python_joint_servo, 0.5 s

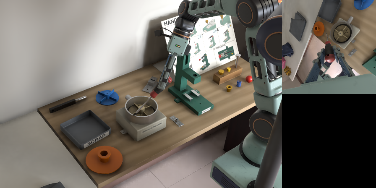R joints -11 17 -19 106 35 73 112, 443 98 1020, -12 48 -87, 69 -59 -42, 32. Torso joints 310. Base. Camera -466 935 1949, 61 -49 -63, -61 -79 3
arm.servo_j([-0.192, 0.298, -0.325, 1.849, 0.603, 1.278, 1.953])
arm.gripper.move(0.032)
torso.move(0.310)
base.move(0.000, 0.000, 0.000)

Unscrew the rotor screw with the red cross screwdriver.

arm.servo_j([-0.360, 0.500, -0.376, 1.308, 0.348, 1.641, 2.637])
arm.gripper.move(0.001)
